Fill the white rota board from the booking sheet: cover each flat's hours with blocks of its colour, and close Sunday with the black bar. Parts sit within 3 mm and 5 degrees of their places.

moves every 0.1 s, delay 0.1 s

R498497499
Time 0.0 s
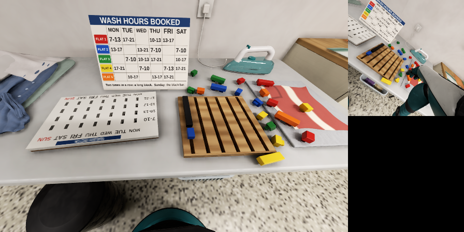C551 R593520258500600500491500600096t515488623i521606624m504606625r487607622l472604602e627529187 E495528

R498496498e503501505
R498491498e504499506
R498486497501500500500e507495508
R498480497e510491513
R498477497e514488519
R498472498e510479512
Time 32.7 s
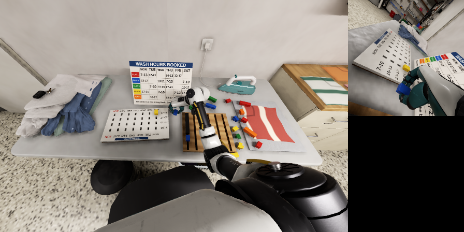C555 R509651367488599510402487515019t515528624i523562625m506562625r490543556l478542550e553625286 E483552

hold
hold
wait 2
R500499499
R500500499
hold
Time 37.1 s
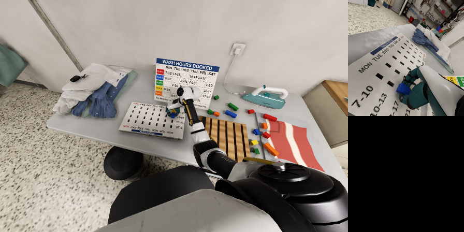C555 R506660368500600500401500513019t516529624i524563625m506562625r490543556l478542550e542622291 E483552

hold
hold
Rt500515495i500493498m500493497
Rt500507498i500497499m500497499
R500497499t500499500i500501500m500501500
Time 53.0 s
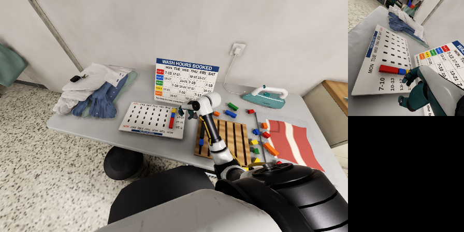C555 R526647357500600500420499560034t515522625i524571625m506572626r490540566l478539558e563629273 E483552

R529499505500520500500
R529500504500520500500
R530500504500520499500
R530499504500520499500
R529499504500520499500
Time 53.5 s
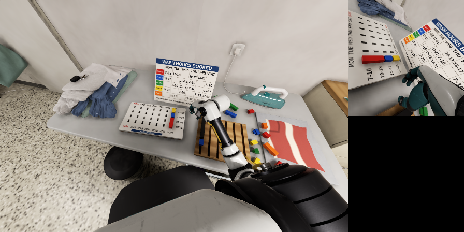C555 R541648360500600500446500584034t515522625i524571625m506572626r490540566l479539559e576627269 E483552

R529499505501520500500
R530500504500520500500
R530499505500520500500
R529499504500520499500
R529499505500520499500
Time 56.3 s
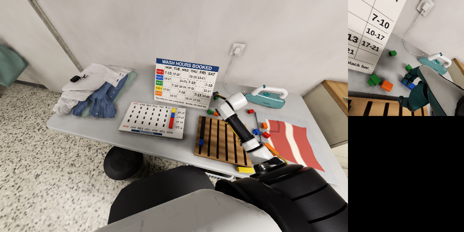C555 R590649369500600500554500584034t515522625i524571625m506572626r490540566l479539559e597615270 E483552

B500500464
B500500451
B500500440
B500500432
B500500427
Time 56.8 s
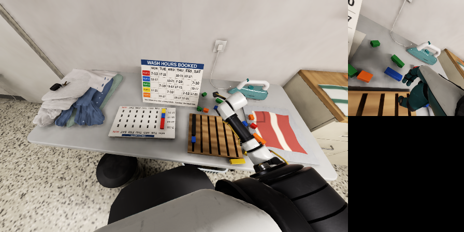C555 R590649369500600500554500584034t515522625i524571625m506572626r490540566l479539559e597615270 E483552

B500500426
B500500428
B500500434
B500500444
B500500456
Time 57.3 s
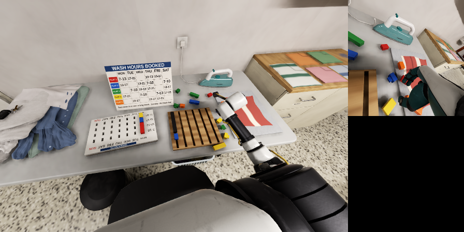C555 R590649369500600500554500584034t515522625i524571625m506572626r490540566l479539559e597615270 E483552

B500500469
B500500484
hold
hold
R497507500 B500500500
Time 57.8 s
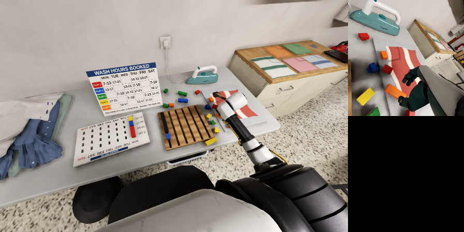C555 R590649369500600500554500584034t515522625i524571625m506572626r490540566l479539559e597615271 E483552

R496516499
R497522499
R498521499
R499517499
R499512499
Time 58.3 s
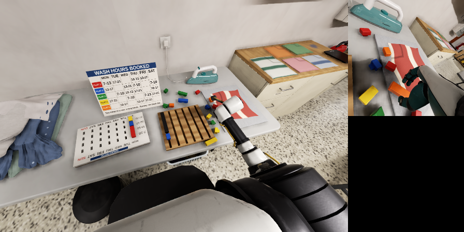C555 R589656369500600500554501584034t515522625i524571625m506572626r490540566l479539559e592618269 E483552

R500506500
hold
hold
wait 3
R500499498
hold
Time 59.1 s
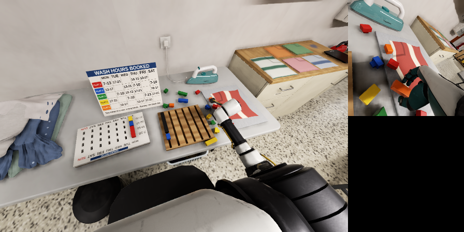C555 R589660369500600500554500584034t515522625i524571625m506572626r490540566l479539559e590620269 E483552

hold
hold
Rt500506500i500495500m500494500
hold
Ri500495500m500494500
Rt500505500i500495500m500494500
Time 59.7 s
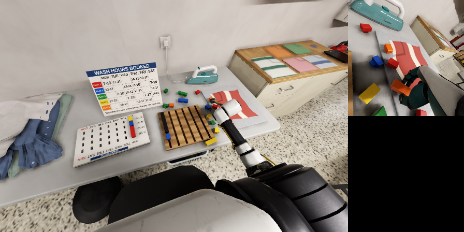C555 R590660369500600500554500584025t515527625i524567625m506566626r490540566l479539559e591620268 E483552

Rt500505500i500495500m500494500
Rt500500499i500495500m500499500
Rt501505498i499499499m500497498
Rt501512496i499496498m500495497r500500498l500500498
Rt502519495i498494498m500492497r500500497
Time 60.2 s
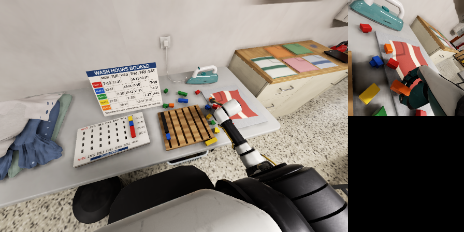C555 R590660369500600500554500584021t515527624i524564625m506563626r490540566l479539559e591620268 E483552

Rt502519495i499492498m500492497l501500497
Rr500500497
Rt501516495m499491496r500500497l501501498
Rl500500498
Rr500500497l500500498
hold
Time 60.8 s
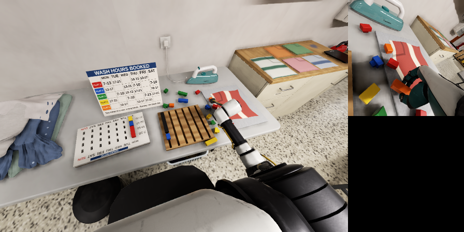C555 R590660369500600500554500584019t515530624i524564625m506564625r490540561l479540555e591620268 E483552

Rr500501497l500501498
R499491499
R499480500
R493470500501497499500r499501498l500501498
R482467499501490499500
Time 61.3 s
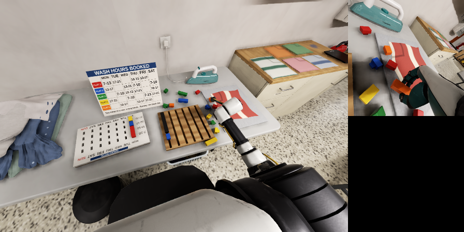C555 R589657368500600500554501584019t515530624i524564625m506563625r490541558l479541552e592619269 E483552

R472473498501484499500
R467482498501481499500r500502499
R465490498501480499500
R464495499501480500500
R465498499501480500500
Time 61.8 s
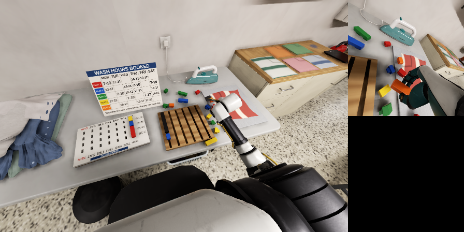C555 R576647368502600502528498596019t515530624i524564625m506563625r490543556l478541551e591619269 E483552

R465499498501480500500
R465500498502479500500
R465499498502480500500
R466500498502480500500
R465499498502480500500
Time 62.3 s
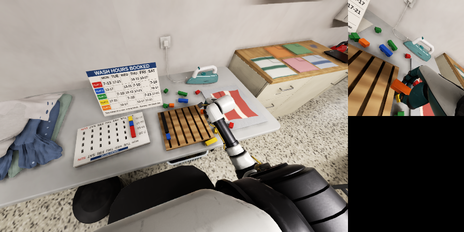C555 R559647367501600505494495600019t515530624i524564625m506563625r490543556l478541551e582624268 E483552

R465500498501479500500
R465499498501480500500
R466499498501480500500
R466499498502480501500
R466500498502480501500
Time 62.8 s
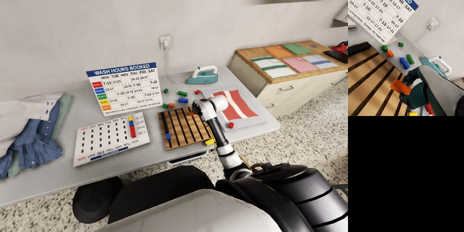C555 R543647367500600507463494593019t515530624i524564625m506563625r490543556l478541551e572628269 E483552

R466500498502480501500
R465499498501480500500
R466499499501480501500t500516495m500492497
R466499499501480501500
R466499498501480501500
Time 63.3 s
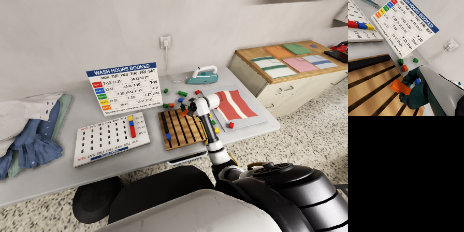C555 R527648366496600509434491575019t515530624i524564625m506563625r490543556l478541551e561630273 E483552

R465499498501480501500
R465499498501480501500
R466499498501479501500
R466499498501479502500
R466499498501480502500
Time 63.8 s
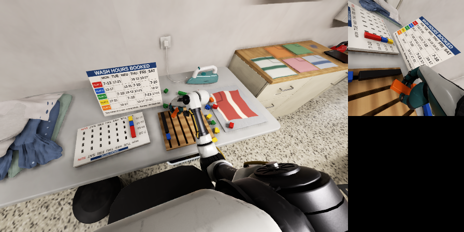C555 R508649365491599508411489544019t514530624i524563625m506563625r490543556l478541551e549628279 E483552

R466499498501481501500
R470499498501482501500
R475499498501485501500
R484499498501490501500
R492498499
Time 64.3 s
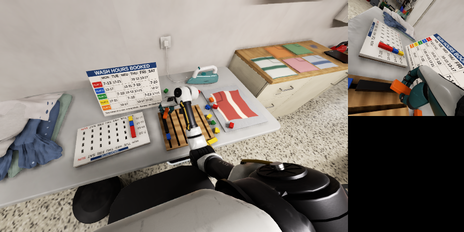C555 R494649365487599506402486516019t514530624i524563625m506563625r490543556l478541551e538625285 E483552

hold
hold
hold
B500500503
B500500513
B500500528
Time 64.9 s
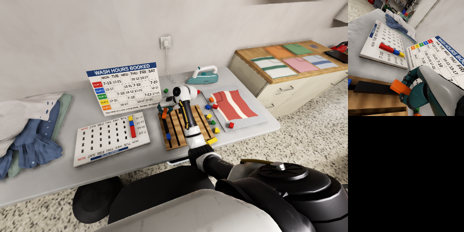C555 R493649365487599506402486514019t514530624i524563625m506563625r490543556l478541551e536624286 E483552

B500500543
B500500555
B500500564
B500500571
B500500574
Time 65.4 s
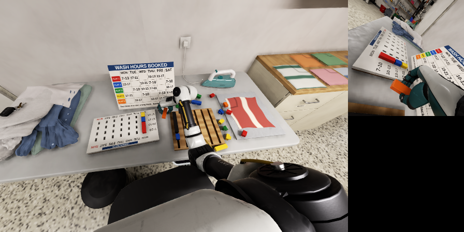C555 R493649365487599506402486514019t514530624i524563625m506563625r490543556l478541551e536624286 E483552

B500500574
B500500569
B500500563
B500500553
B500500541
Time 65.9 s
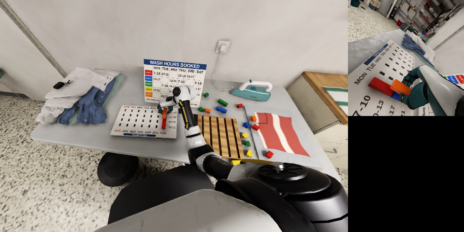C555 R493649365487599506402486514019t514530624i524563625m506563625r490543556l478541551e536624286 E483552

B500500526
B500500511
hold
hold
R500499499 B500500500
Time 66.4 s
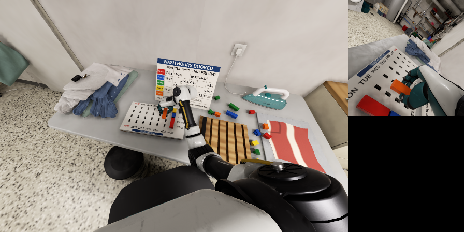C555 R493649365487599506402486514019t514530624i524563625m506563625r490543556l478541551e537624286 E483552

R502501499500501500500
R503502499500501499500
R504503499500501499500
R504503499499501499500
R502504499t502516495i499492497
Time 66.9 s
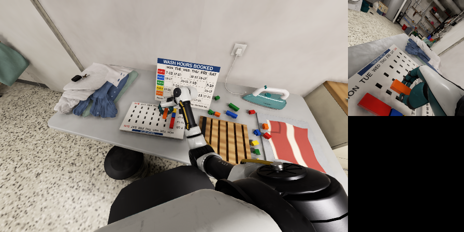C555 R494650365487599506402486515019t514530624i524563625m506563625r490543556l478541551e537624286 E483552

R501504499
R500504499
R500505499
R499505499
R499505499
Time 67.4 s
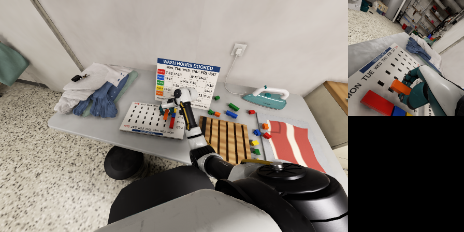C555 R495653365488599505402487516019t515529624i524563625m506563625r490543556l478541551e538625286 E483552

R499504499
R499504499
R499504500
R499504500
R500503499
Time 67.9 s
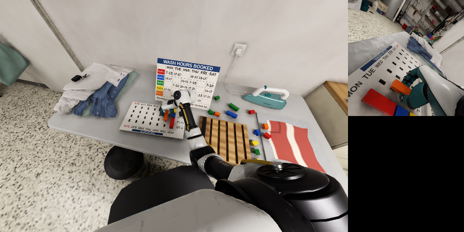C555 R495656365488599505402487516019t515529624i524563625m506563625r490543556l478541551e538625285 E483552

R501502498500499499500
R502502497498499498500
R501502497496499496500
R498502498495500492500
R496502500496500490500
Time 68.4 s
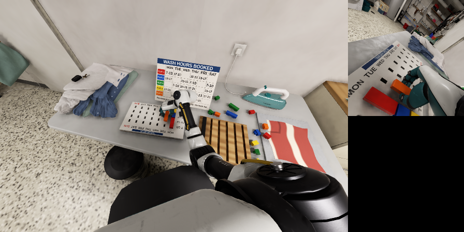C555 R495658365490599503402490515019t515530624i524564625m506564625r490543556l478541551e538624286 E483552

R496501501498500492500
R498502500500500495500
R498503499501501497500
R499504499
hold
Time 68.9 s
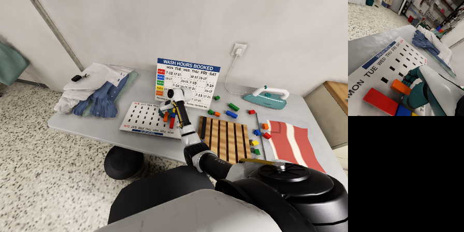C555 R494660365501600500401501515019t515530624i524564625m507564625r490543556l478541551e532622288 E483552

hold
Rt501512497i499494499m499494498
R500499499t500504499i500498499m500498499
Rt500499500i500501500m500501500
R500497499t500497500i500503500m500503500
R500487499t500496500i500504500m500504500
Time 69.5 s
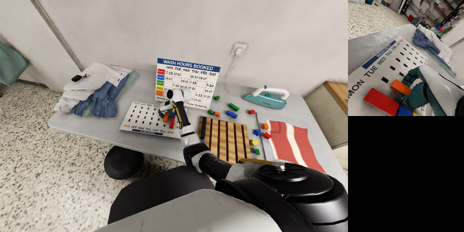C555 R494660365501600500401501516020t515528624i525564625m506564625r490543556l478541551e531622288 E483552

R504477500501501500500
R519471501502505500500m500503500r500499501l500500501
R537474502502509500500r500498504l500499503
R550482503502512500500i499501500l501497504
R555491504502513500500i499501501r500498506l501498505
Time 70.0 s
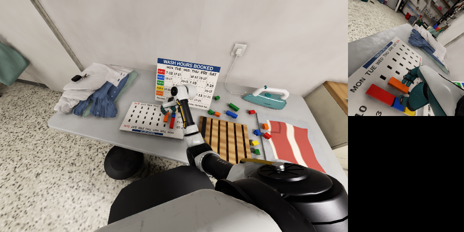C555 R502651366502600502402501522029t515524624i525568625m506569625r490542557l478541552e537623288 E483552

R557497504502513499500r500500504l500499503
R557499504503514499500r500500504l500500502
R556500504503514499500r500500502l500500502
R557500504503514499500r500500502
R558499504502514498500r500500502l501500502
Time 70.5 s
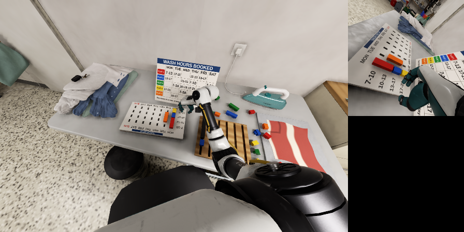C555 R529649368503600506410500544030t515524624i524569626m506569625r490541564l478539557e564625284 E483552

R557499504502513498500i500501500
R556500504503513498500r500499501l500500501
R556500505503514498500l500500501
R557500504503514498500
R557499504502514498500
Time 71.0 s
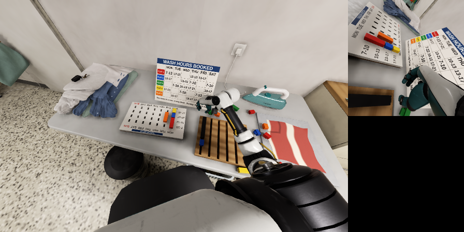C555 R555650371507599508421501562030t515524624i524570626m506569625r490540566l479539559e592615278 E483552

R557500504502514498500
R556500505502514497500
R557500505502514497500
R556500505502514497500
R557500505502514497500
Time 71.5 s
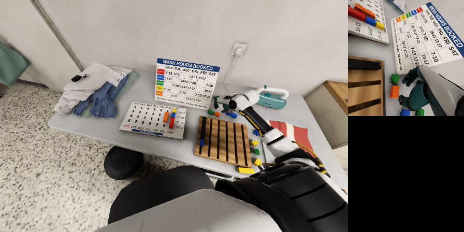C555 R586651375513599509440501580030t515524624i524570626m506569625r490540566l479539560e611600273 E483552

R556500505502513497500
R557499505502513497500
R556499505502514497500
R556500504501514497500
R556500504501514497500
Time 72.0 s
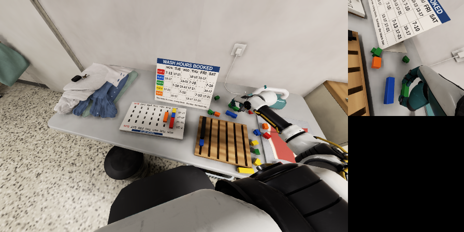C555 R615651378519598508460500592030t515524624i524570626m506569625r490540566l479539560e618589273 E483552

R556499505501514497500
R553499505501513496500
R544499504501511497500
R534500502501509497500
R519499501
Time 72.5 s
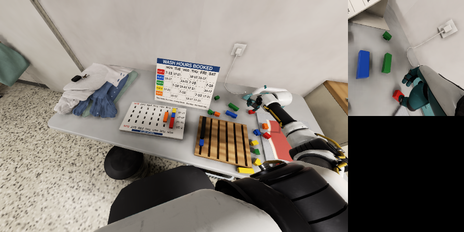C555 R640652380524597505480500598030t515524624i524570626m506569625r490540566l479539560e615590278 E483552

hold
hold
hold
hold
hold
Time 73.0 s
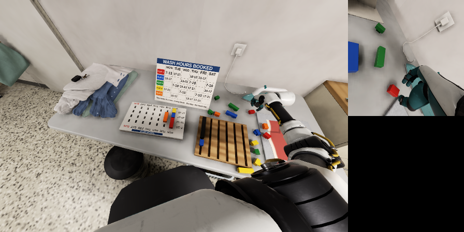C555 R647652381527596504486500599030t515524624i524570626m506569625r490540566l479539560e613591280 E483552

R497497498
hold
hold
hold
R495499494t500498500i500501500m500502500
R491499489
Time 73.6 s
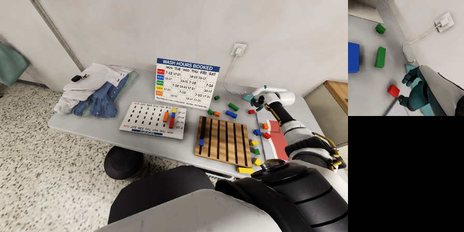C555 R646652381527596504486500599030t515524624i524570626m506569625r490540566l479539560e614591280 E483552

R486499483
R483498480
R481499479
R482499480
R484500482
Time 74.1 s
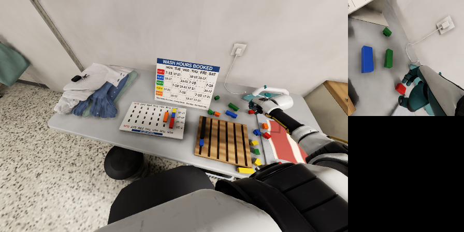C555 R640652374527596504486500599034t515522624i524571626m506571625r490540566l479539560e621582271 E483552

R486501484
R495502493
R503502502
R509502510
R511502513499500501500
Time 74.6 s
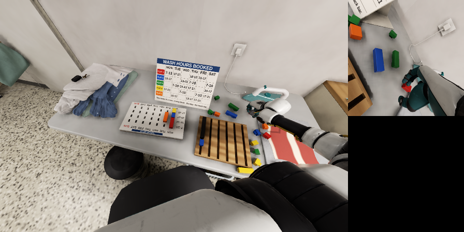C555 R637654370527596504486500599034t515522624i524571626m506571625r490540566l479539560e624576269 E483552

R513503516
R514503517
R513503516
R512504514
R509507510
